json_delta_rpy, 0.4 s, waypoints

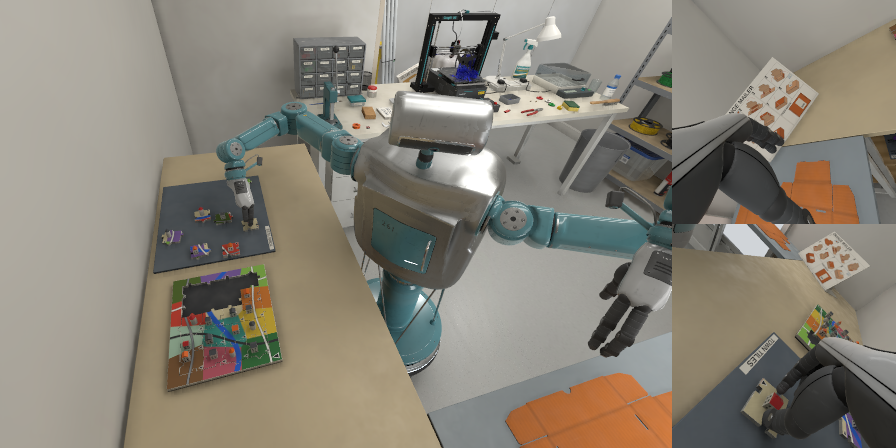R 348 -452 839, 0 0 -100, 56 83 0, 13, tips 15 27 125, 15 66 126, 7 43 74. L 360 421 1127, 0 0 -100, -100 0 0, 96, tips 15 12 123, 21 -106 124, 4 -106 125. Base. Camera 863 223 1578, -62 -40 -68, -58 81 5

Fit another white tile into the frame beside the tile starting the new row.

{"right": {"position": {"x": 0.1, "y": -0.2, "z": -5.6}, "rotation": {"roll": -0.1, "pitch": -0.1, "yaw": 0.0}, "grip": 0.09, "thumb": {"thumb_x": 0.0, "thumb_y": 4.0, "thumb_z": 0.0}, "index": {"index_x": 0.0, "index_y": -5.0, "index_z": 0.0}, "middle": {"middle_x": -0.1, "middle_y": -0.5, "middle_z": -0.4}}, "base": {"forward": -0.1, "left": 0.0, "turn_left": 0.0}}
